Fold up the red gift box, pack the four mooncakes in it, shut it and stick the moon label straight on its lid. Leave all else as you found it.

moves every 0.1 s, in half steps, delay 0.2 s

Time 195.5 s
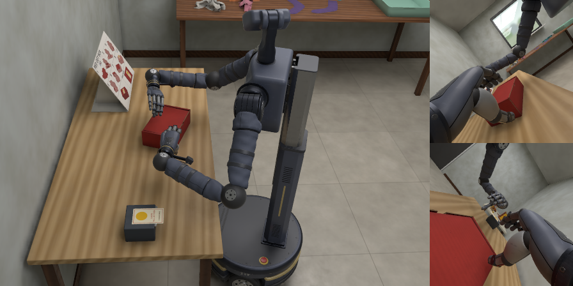C539 R447786655495574433537439429075t515501624i521592626m504592625r488592622l472594607e511773717 L475787606508571570492570429075t515498624i521409625m504408626r488408622l473406608e529776518

B458499528
B471499519
R496502505 L496502505 B487500509
hold
hold
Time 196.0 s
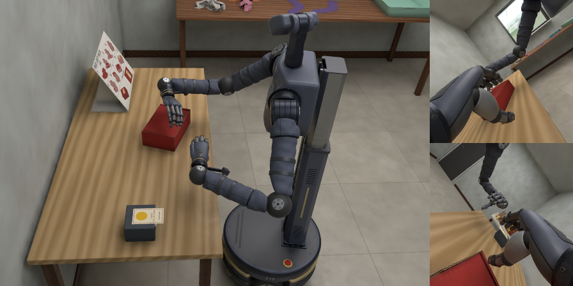C539 R468785637502575433545440434075t515501624i521592626m504592625r488592622l472594607e525773704 L501786591500571570500570429075t515498624i521409625m504408626r488408622l473406608e567776510

hold
hold
hold
hold
hold
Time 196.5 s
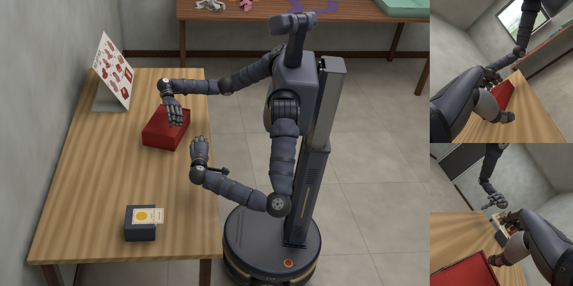C539 R467786637502574433544440434075t515501624i521592626m504592625r488592622l472594607e525773704 L500787591500571570500570429075t515498624i521409625m504408626r488408622l473406608e568776510

hold
hold
L496496474501484502500t500496500i500504500m500503500r500503500l500503501
L490492450502468503500t500488500i500512500m500511500r500511500l500511502
L489492441505464504500t500488500i500513500m500512500r500511500l500512501
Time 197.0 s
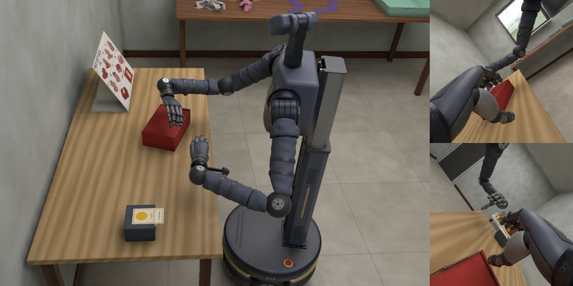C539 R466786637502574433544440434075t515501624i521592626m504592625r488592622l472594607e525773704 L500787591499571570501570429074t515498624i521409625m504408626r488408622l473407608e568776510

L489492444505464504500t500490500i500506500m500511500r500511500l499508499
L487492445503462505500t500490499i500505500m500503499
L487490445503462505500t500499500i500503500m500503499r500503500l499497499
L487492445503462505500t500493499i500506499m500504499r500501500l500500501e559500515
L488492446504462502500t502479496i500512498m500509499l500501500
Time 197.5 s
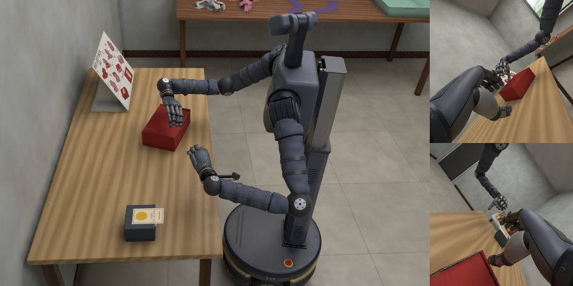C539 R466786637502574433544440434075t515501624i521592626m504592625r488592622l472594607e525773704 L495784575472568568522573436045t515481624i521422625m504421625r488422622l472421609e586774509

L488492446504462502500t500501500i500499500m500500501
L487492445503464505500
L487492445503464505500t499513502
L485492446503462505500e537504526
L486492447503462505500
